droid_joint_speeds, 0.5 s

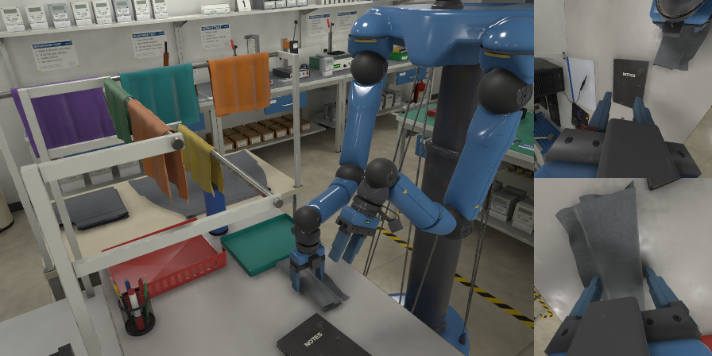R joints -23 12 86 0 -99 -64, 476 -45 17, -1 0 -100, 100 -5 -1, 79. L joints -15 7 129 -6 -106 -81, 506 124 229, 49 -3 -87, -87 4 -49, 40. Torso joints 675. Base. Camera 1057 674 834, -48 -76 -45, -83 56 -5

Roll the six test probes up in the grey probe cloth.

[0.00, 0.00, 0.00, 0.00, 0.00, 0.00, 0.19, 0.00, 0.00, 0.00, 0.00, 0.00, 0.00, 0.57, 0.000, 0.000, 0.000, 0.000]
